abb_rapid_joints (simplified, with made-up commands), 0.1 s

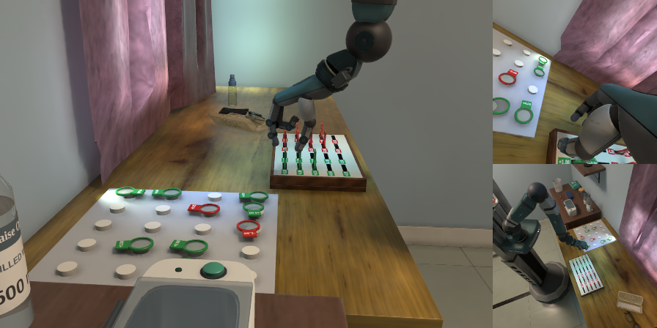R joints -9 45 131 -39 5, 509 94 103, 8 7 -99, 99 9 9, 20, tips 15 23 124, 15 71 125, 7 43 74. Torso joints 714. Base. Camera 85 833 354, 54 -77 -33, -82 -58 0
MoveAbsJ [-9.5,45.0,131.4,-38.7,5.3], v10, fine, tool0;
g_MoveTo 19.7;
Set_thumb [15.4,22.6,124.0];
Set_index [15.4,71.4,125.2];
Set_middle [6.6,43.2,73.7];
Set_torso [713.7];
Set_base [0.0,0.0,0.0];

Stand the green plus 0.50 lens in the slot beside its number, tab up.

MoveAbsJ [-17.8,44.7,129.3,-35.1,-5.4], v400, fine, tool0;
Set_thumb [15.6,22.4,124.0];
Set_index [15.3,71.8,125.1];
Set_middle [6.5,43.3,73.0];
